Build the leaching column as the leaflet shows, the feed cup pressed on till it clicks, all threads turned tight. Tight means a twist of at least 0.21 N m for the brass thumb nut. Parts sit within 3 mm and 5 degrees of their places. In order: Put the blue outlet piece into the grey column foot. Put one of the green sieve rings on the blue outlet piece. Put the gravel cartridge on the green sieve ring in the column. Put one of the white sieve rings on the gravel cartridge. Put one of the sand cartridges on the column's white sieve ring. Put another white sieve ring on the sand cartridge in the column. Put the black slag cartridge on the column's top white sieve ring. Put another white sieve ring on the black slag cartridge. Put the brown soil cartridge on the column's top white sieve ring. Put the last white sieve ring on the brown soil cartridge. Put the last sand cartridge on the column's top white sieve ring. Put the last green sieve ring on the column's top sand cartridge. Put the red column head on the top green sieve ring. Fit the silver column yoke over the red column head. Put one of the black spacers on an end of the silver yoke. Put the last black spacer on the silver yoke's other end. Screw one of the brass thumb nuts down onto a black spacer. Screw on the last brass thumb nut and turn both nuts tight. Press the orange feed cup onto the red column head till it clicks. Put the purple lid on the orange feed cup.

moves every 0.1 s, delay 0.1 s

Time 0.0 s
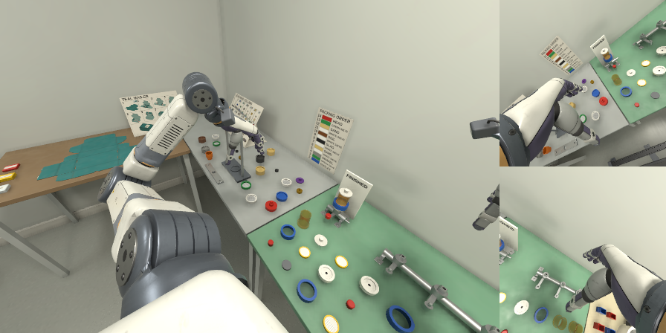C538 R622574309500600500585500552096t515488623i521606624m504606625r487607622l472604602e612553217 L497578364500600500414500448096t515512623i521394624m504394625r487393622l472396602e418585336 E559537

hold
B500502500
B500506500
B500513500
B500520500
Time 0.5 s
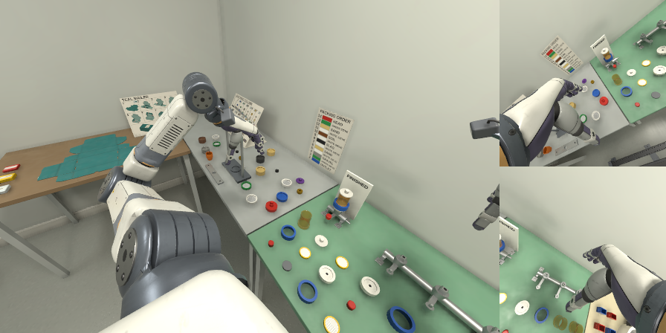C538 R622574309500600500585500552096t515488623i521606624m504606625r487607622l472604602e611553218 L496577364500600500414500448096t515512623i521394624m504394625r487393622l472396602e417585336 E559537

B500526500
B500532500
B500538500
B499545500
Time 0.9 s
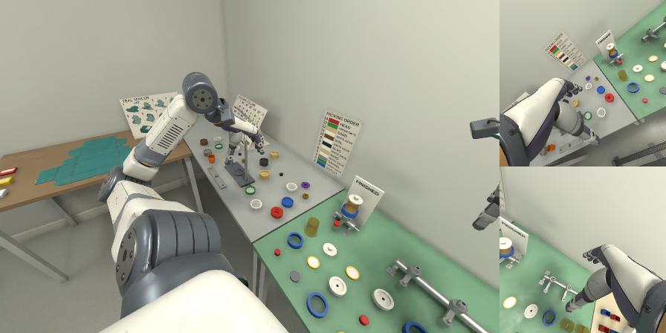C538 R622574309500600500585500552096t515488623i521606624m504606625r487607622l472604602e611553218 L497577364500600500414500448096t515512623i521394624m504394625r487393622l472396602e417585336 E559537

B499550500
B500555500
B500559500
B500562500
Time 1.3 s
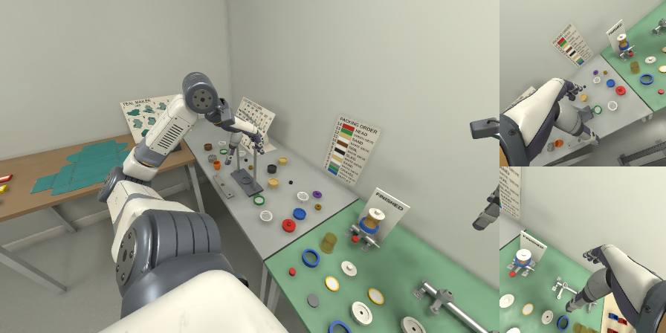C538 R622574309500600500585500552096t515488623i521606624m504606625r487607622l472604602e612553217 L497578364500600500414500448096t515512623i521394624m504394625r487393622l472396602e418585336 E559537

B500567500
B499570500
B499573500
B500574500
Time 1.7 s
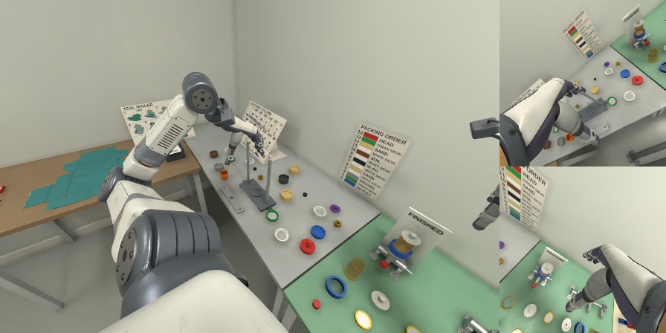C538 R622574309500600500585500552096t515488623i521606624m504606625r487607622l472604602e612553217 L497578364500600500414500448096t515512623i521394624m504394625r487393622l472396602e418585336 E559537

B500576500
B500577500
B500578500
B499576500
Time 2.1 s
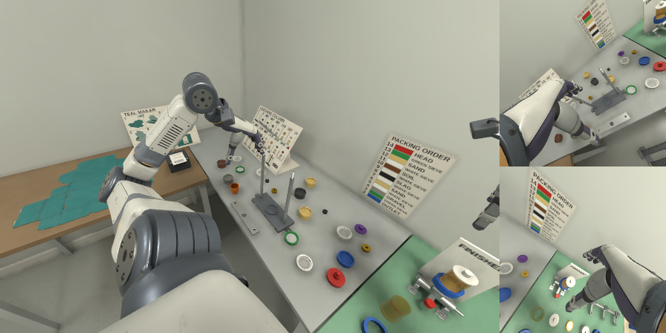C538 R622574309500600500585500552096t515488623i521606624m504606625r487607622l472604602e611553217 L497578364500600500414500448096t515512623i521394624m504394625r487393622l472396602e417585336 E559537

B499575500
B500575500
B500574500
B499570500
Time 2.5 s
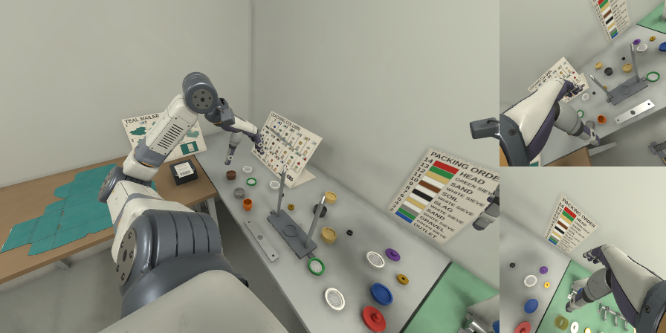C538 R622574309500600500585500552096t515488623i521606624m504606625r487607622l472604602e611553217 L497578364500600500414500448096t515512623i521394624m504394625r487393622l472396602e418585336 E559537

B499566500
B500563500
B500560500
B500556500
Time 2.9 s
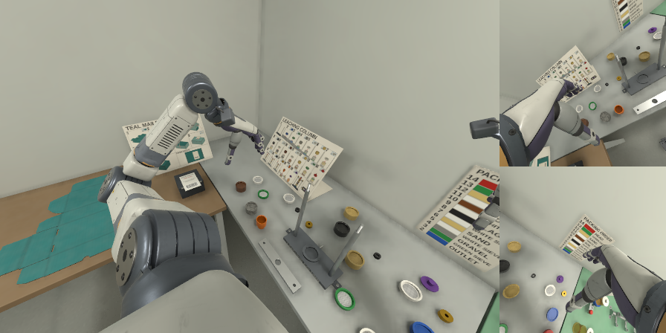C538 R622574309500600500585500552096t515488623i521606624m504606625r487607622l472604602e612553218 L497578364500600500414500448096t515512623i521394624m504394625r487393622l472396602e418585336 E559537

B500550500
B500545500
B499539500
B499533500
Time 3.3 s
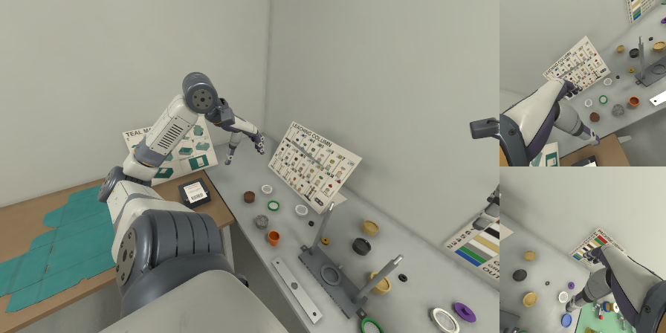C538 R622574309500600500585500552096t515488623i521606624m504606625r487607622l472604602e612553217 L497578364500600500414500448096t515512623i521394624m504394625r487393622l472396602e418585335 E559537

B500526500
B501520500
B500513500
hold
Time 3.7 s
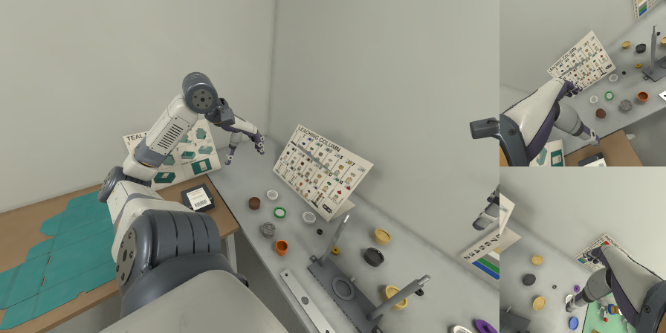C538 R622575309500600500585500552096t515488623i521606624m504606625r487607622l472604602e612553217 L497578364500600500414500448096t515512623i521394624m504394625r487393622l472396602e418585335 E559537

hold
hold
hold
hold
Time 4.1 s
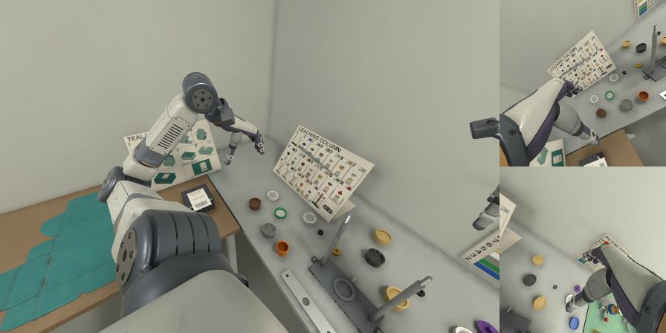C538 R622574309500600500586500552096t515488623i521606624m504606625r487607622l472604602e611553218 L497577364500600500414500448096t515512623i521394624m504394625r487393622l472396602e417585336 E559537

hold
hold
hold
hold
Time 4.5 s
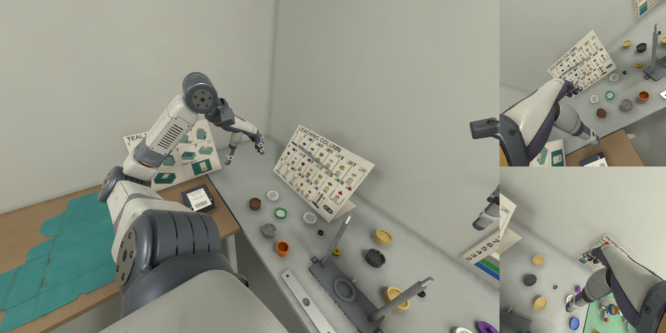C538 R622574309500600500585500552096t515488623i521606624m504606625r487607622l472604602e612553217 L497578364500600500414500448096t515512623i521394624m504394625r487393622l472396602e418585336 E559537

hold
hold
hold
E490503
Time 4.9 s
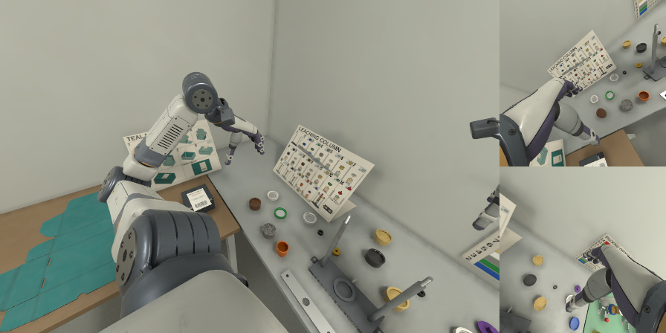C538 R622574309500600500585500552096t515488623i521606624m504606625r487607622l472604602e612553217 L497578364500600500415500448096t515512623i521394624m504394625r487393622l472396602e418585336 E559537

E465511
E431522
E398532
E377539
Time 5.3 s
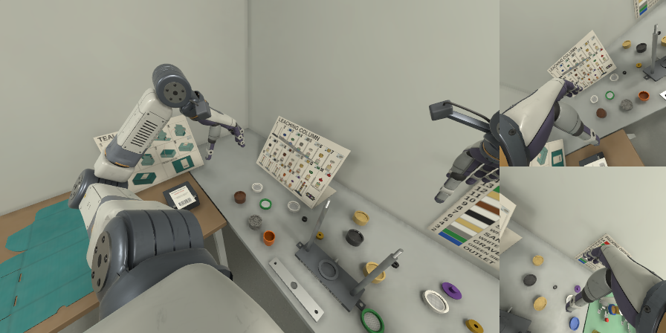C542 R602573334500600500572500569096t515488623i521606624m504606625r487607622l472604602e611552242 L467576361500600500428500431096t515512623i521394624m504394625r487393622l472396602e396583316 E546541

E373540
E388535
E420525
hold
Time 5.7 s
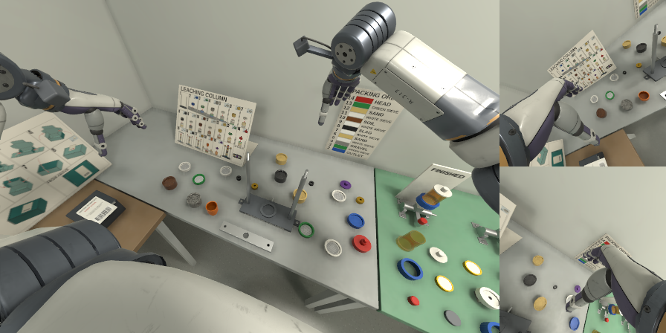C550 R542570370500600500532500595096t515488623i521606624m504606625r487607622l472604602e593549294 L410573332500600500468500405096t515512623i521394624m504394625r487393622l472396602e368580260 E519550

hold
hold
hold
hold
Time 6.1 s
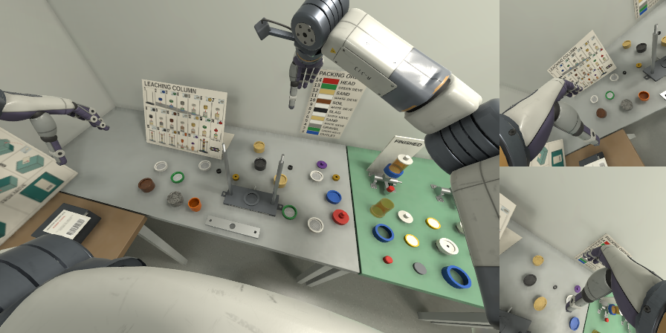C552 R532569373500600500525500597096t515488623i521606624m504606625r487607622l472604602e588548300 L404573326500600500475500403096t515512623i521394624m504394625r487393622l472396602e366580251 E515551

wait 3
L501500501
L503501502500501500500
L506501504500503499500
L508501506500504499500e500502507
L511501507501504499500e501503510
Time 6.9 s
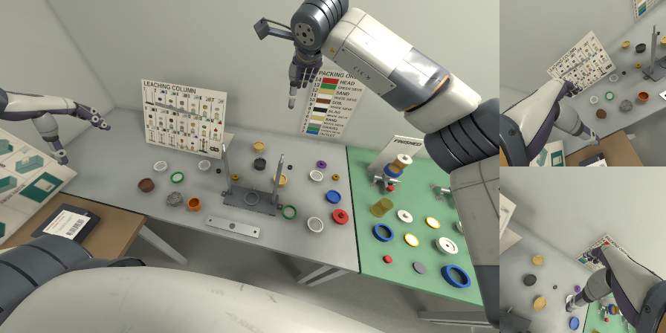C552 R532569373500600500525500597096t515488623i521606624m504606625r487607622l472604602e588548300 L405573327501600500472500404096t515512623i521394624m504394625r487393622l472396602e366580252 E515551

L513502508501505499500e502503513
L515502509501506499500e502501514
L517502511501507499500e502500516
L520502512501508499500e501498515
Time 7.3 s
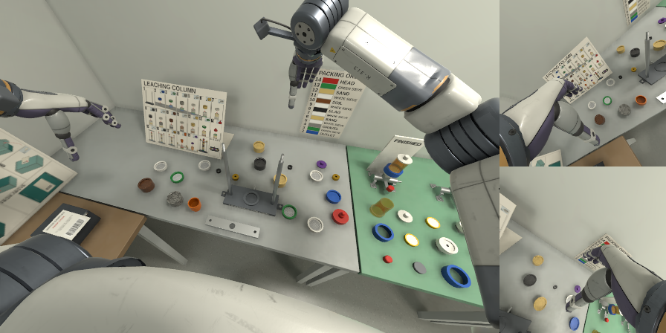C552 R532569373500600500525500597096t515488623i521606624m504606625r487607622l472604602e588548300 L410574330502600501466501406096t515512623i521394624m504394625r487393622l472396602e367580257 E515551

L522502512501509499500e501497517
L523501512501509499500e501497518
L524501512501509499500e502497519
L525501512501510499500e502494519
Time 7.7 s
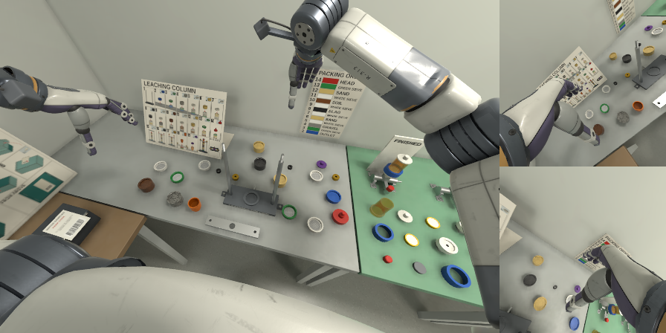C552 R532569373500600500525500597096t515488623i521606624m504606625r487607622l472604602e588548300 L419574335503600502455503411096t515512623i521394624m504394625r487393622l472396602e367579264 E515551

L526501511501510500500e502493519
L526501511501510501500e502492520
L525501511501510501500e502490519
L524502510501510502500e502488519
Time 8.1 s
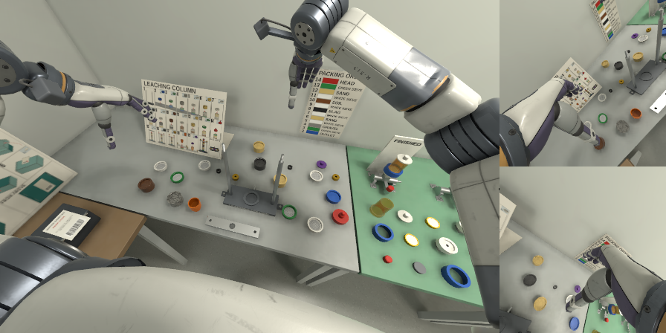C552 R532570373500600500525500597096t515488623i521606624m504606625r487607622l472604602e588549300 L430575340502600502442503419096t515512623i521394624m504394625r487393622l472396602e368575272 E515551

L523502509501509502500e501487516
L522502508502509502500e501486514
L519502508501508502500e501484513
L516503507501507503500e501484512
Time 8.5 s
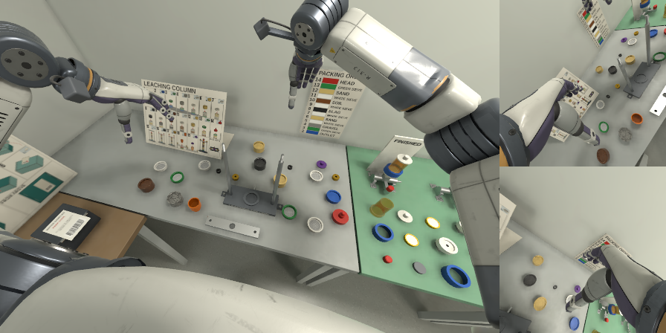C552 R532570373500600500525500597096t515488623i521606624m504606625r487607622l472604602e588549300 L437576343500600504433503426096t515512623i521394624m504394625r487393622l472396602e368569278 E515551

L513504507501506504500e500481509
L510505506501505504500e500483507
L506506506500504503500e499482503
L503507505500503503500e499484502
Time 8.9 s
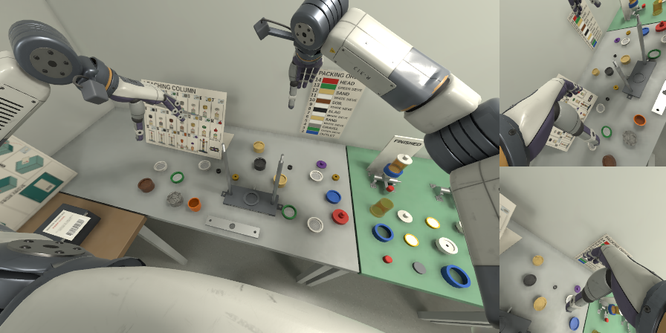C552 R532570373500600500525500597096t515488623i521606624m504606625r487607622l472604602e588549300 L442577346494600505427499432096t515512623i521394624m504394625r487393622l472396602e368562281 E515551

L499507505500502503500e498480499
L496508505500501503500e496482496
L492508505500500503500e495483492
L490509504e496485490
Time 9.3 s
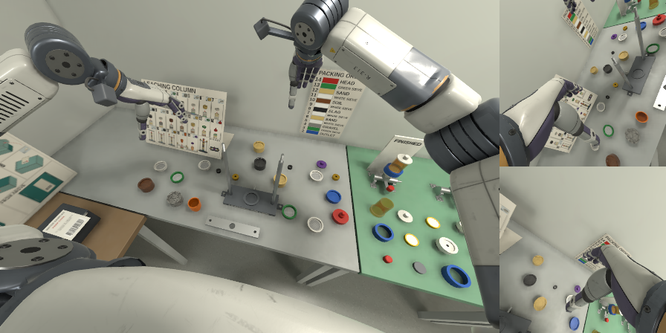C552 R532570373500600500525500597096t515488623i521606624m504606625r487607622l472604602e588548300 L441580348490599505426496433096t515512623i521394624m504394625r487393622l472396602e367555279 E515551

L487509504500499501500e496486489
L485510503499498501500e496487488
L484510502499497501500e495486486
L483510502500496500500e495487485
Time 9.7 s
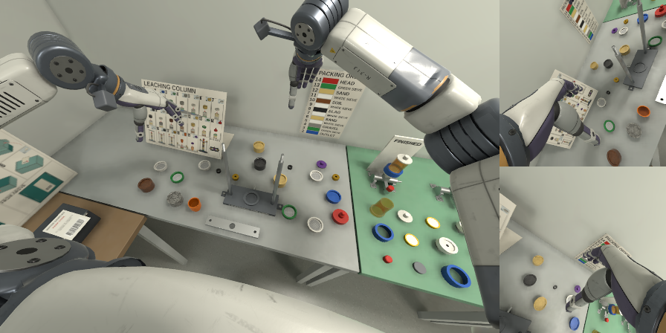C552 R532569373500600500525500597096t515488623i521606624m504606625r487607622l472604602e588548300 L436583349489599504427494432096t515512623i521394624m504394625r487393622l472396602e366550275 E515551

L483510501500496499500e495493485
Re500500501 L483511500500496498500e496502486
L483512499499496498500e496504487
L484512500499496498500e496503487
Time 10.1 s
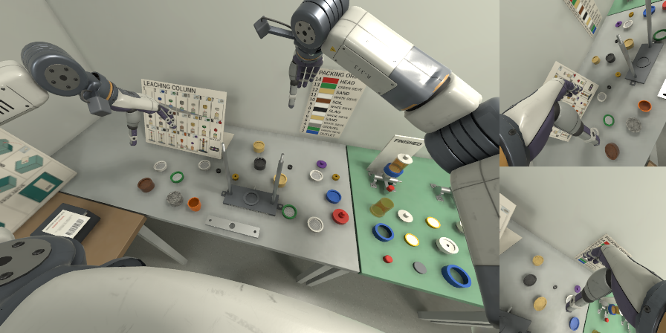C552 R532569373500600500525500597096t515488623i521606624m504606625r487607622l472604602e588548300 L429587349490599503431495427096t515512623i521394624m504394625r487393622l472396602e364549269 E515551

L485512499499496498500e496502487
L487512498499496497500e497503487
L488511498500496497500e497503487
L489511498500497497500e497506489
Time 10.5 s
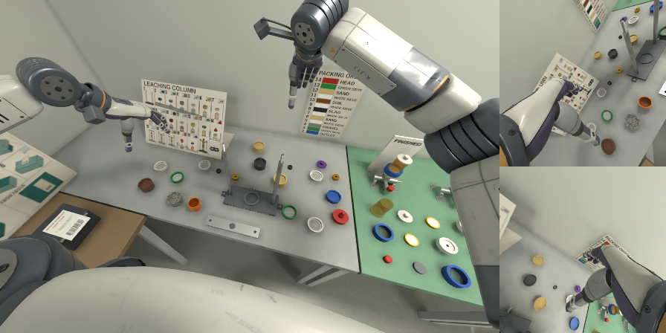C552 R532569373500600500525500597096t515488623i521606624m504606625r487607622l472604602e588548300 L423593348494600501435497424096t515512623i521394624m504394625r487393622l472396602e363550264 E515551

L491510498500497497500e498506490
L493509498499498497500e498505492
L494508498499498498500e498504494
L495507499500498498500e499503495
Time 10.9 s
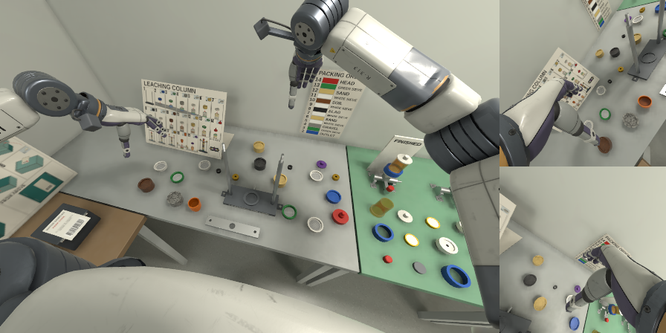C552 R532569373500600500525500597096t515488623i521606624m504606625r487607622l472604602e588549300 L421596348498600500437499422096t515512623i521394624m504394625r487393622l472396602e363552260 E515551

L496506499500498498500e498503495
L497505499e499502496
L498503499500499499500e499502497
L499502500e500502498
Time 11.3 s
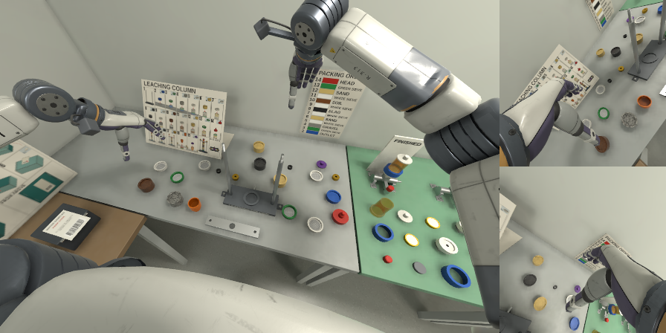C552 R532569373500600500525500597096t515488623i521606624m504606625r487607622l472604602e588548300 L419598347500600500439500421096t515512623i521394624m504394625r487393622l472396602e362553258 E515551

hold
hold
hold
hold
hold
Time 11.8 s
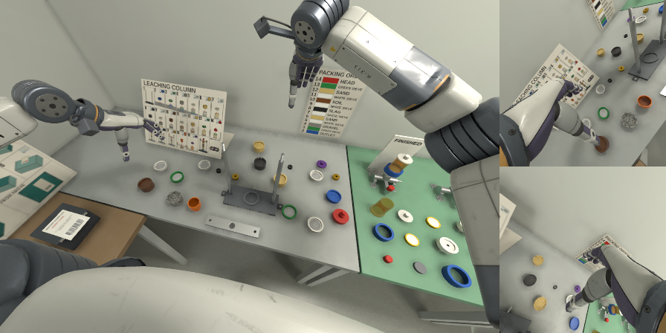C552 R532569373500600500525500597096t515488623i521606624m504606625r487607622l472604602e588548300 L419598347500600500439500421096t515512623i521394624m504394625r487393622l472396602e362553258 E515551

R499501499499500502500
R497502498499500504500e503498499
R496503497498501506500e506498497
R495504495497502508500e505497498
R494505493496502510500e508501496
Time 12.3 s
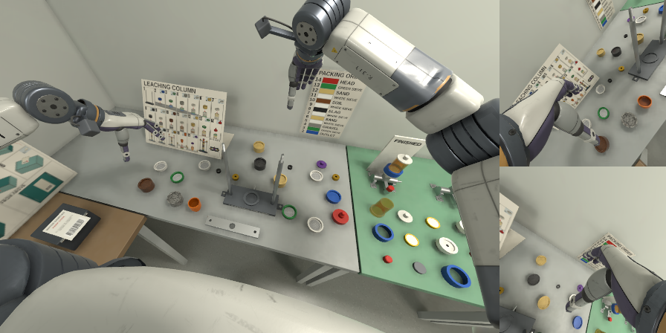C552 R530571372493600497526504596096t515488623i521606624m504606625r487607622l472604602e589548300 L419598347500600500439500421096t515512623i521394624m504394625r487393622l472396602e362553258 E515551

R492505492495502512500e507501497
R491504491494503515500e509501496
R489504489493504517500e512499494
R488503487492505519500e512499494
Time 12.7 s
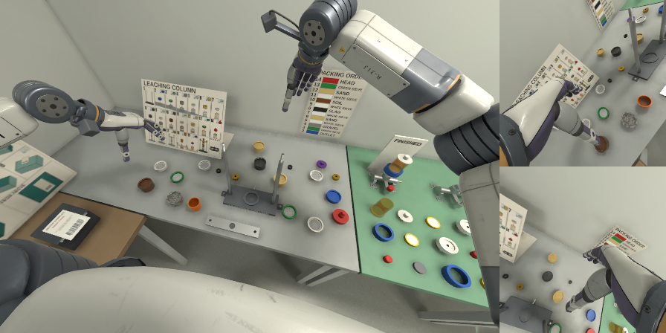C552 R527572369477597492528515595096t515488623i521606624m504606625r487607622l472604602e593548298 L419598347500600500439500421096t515512623i521394624m504394625r487393622l472396602e362553258 E515551

R487502485490506521500e512499494
R487499484488507523500e515500492
R486496483487508524500e515499492 Le499500500
R486494481485510526500e517500490
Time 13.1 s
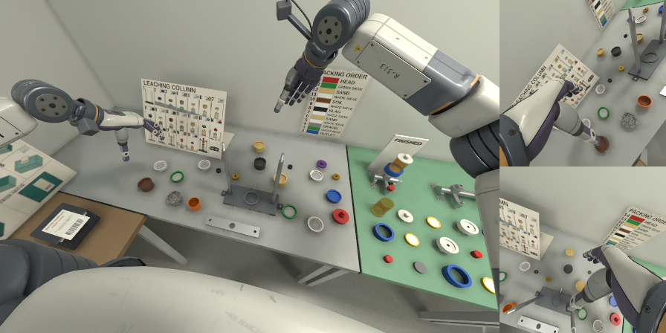C552 R520572362446582481528538588096t515488623i521606624m504606625r487607622l472604602e598548295 L419599347500600500439500421096t515512623i521394624m504394625r487393622l472396602e362553258 E515551

R486491479482511527500e516499490
R487484480480512529500e517498489
R489481480478514529500e519500487
R491476481475515530500e518501487
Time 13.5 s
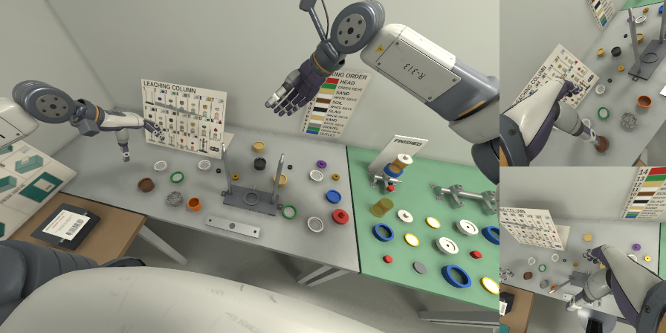C552 R513565354417550476521569570096t515488623i521606624m504606625r487607622l472604602e605548291 L419598347500600500439500421096t515512623i521394624m504394625r487393622l472396602e362553258 E515551

R494473482473516530500e519501486
R497469486470517531500e519501485 Le499502500
R501465489467518532500e519500484
R505465492464518532500e518500484
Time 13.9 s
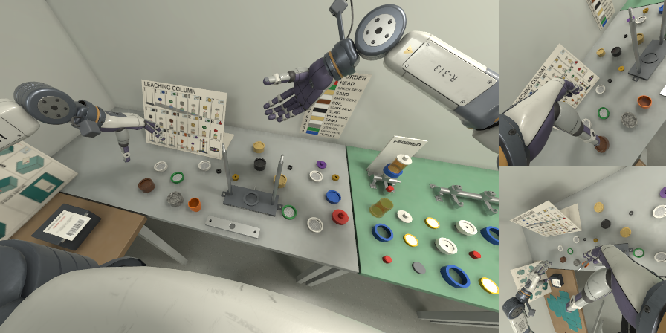C552 R511552348401504486499594534096t515488623i521606624m504606625r487607622l472604602e612548285 L419599347500600500439500421096t515512623i521394624m504394625r487393622l472396602e362554258 E515551

R510461495462517532500e520499480
R516461499459517533500e519499480 Le500500500
R522463503457517533500e519501479
R526464507456516533500e519501478 L500499500
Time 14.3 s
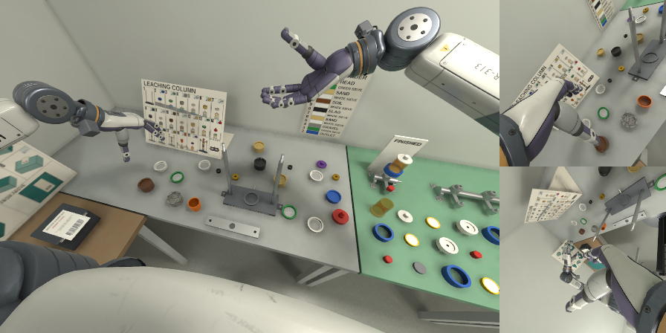C552 R516537348407466515465593493096t515488623i521606624m504606625r487607622l472604602e620547278 L419598347500600500439500421096t515512623i521394624m504394625r487393622l472396602e362553258 E515551

R531469510454515533500e518502478
R535472513452513534500e517502478
R538478514453512534500e516503478
R539485515455510534500e515503478
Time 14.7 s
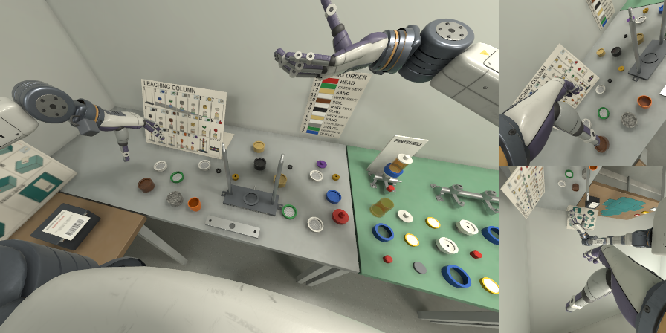C552 R529525354433453558426551456096t515488623i521606624m504606625r487607622l472604602e626547269 L419598347500600500439500421096t515512623i521394624m504394625r487393622l472396602e362553258 E515551

R539491515457509533500e513501479
R543497517458511533500e513502478
R551502522459517531500e513501476
R559508524461523527500e513499474
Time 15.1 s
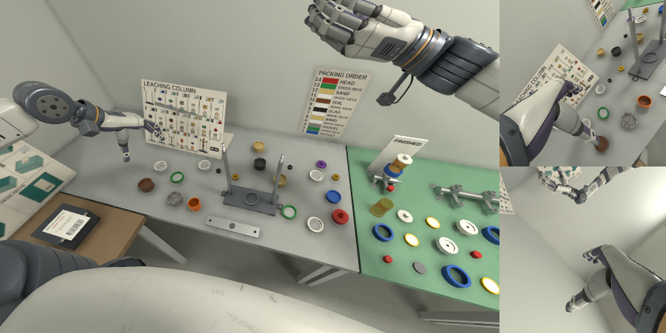C552 R549523363466478592410479462096t515488623i521606624m504606625r487607622l472604602e631548260 L419599347500600500439500421096t515512623i521394624m504394625r487393622l472396602e362553258 E515551

R563516520464525523500e513497471
R562522512465525520500e512497471
R559529505465524518500
R554532497466523518500
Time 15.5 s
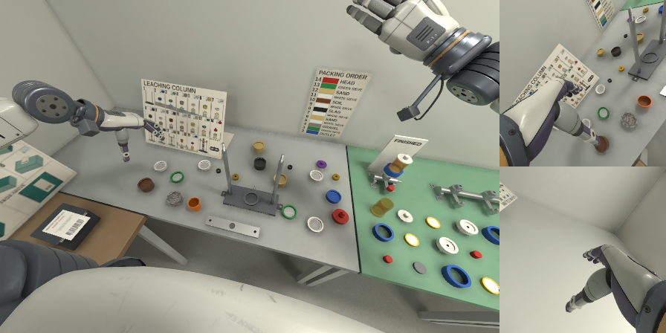C552 R574532369498520598416447509096t515488623i521606624m504606625r487607622l472604602e636546250 L419598347500600500439500421096t515512623i521394624m504394625r487393622l472396602e362553258 E515551

R550537489467522517500
R544539482469520517500e507505476
R539540476470519516500
R534539471470518515500
